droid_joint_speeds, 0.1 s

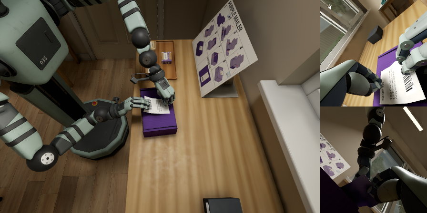R joints 37 33 87 105 -72 9 -152, 524 -56 894, 91 28 -30, 28 9 95, 0, tips 15 40 101, 19 46 105, 4 48 106, -11 43 102. L joints 107 14 58 85 27 9 -52, 599 -21 881, 11 -8 -99, -81 57 -13, 0, tips 12 -35 104, 18 -43 106, 4 -41 105, -11 -42 102. Torso joints 684. Base. Camera 655 -360 1476, -11 46 -88, 97 23 0

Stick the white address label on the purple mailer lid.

[0.00, 0.00, 0.00, 0.00, 0.00, 0.00, 0.00, 1.00, 0.000, 0.000, 0.000, 0.000, 0.000, 0.000, 0.000, 0.000, 0.000, 0.000, 0.000, 0.000, -0.02, 0.00, -0.01, 0.04, -0.02, 0.05, 0.01, 1.00, 0.000, 0.000, 0.000, 0.000, 0.000, 0.000, 0.000, 0.000, 0.000, 0.000, 0.000, 0.000, 0.000, 0.000, 0.000, 0.00]
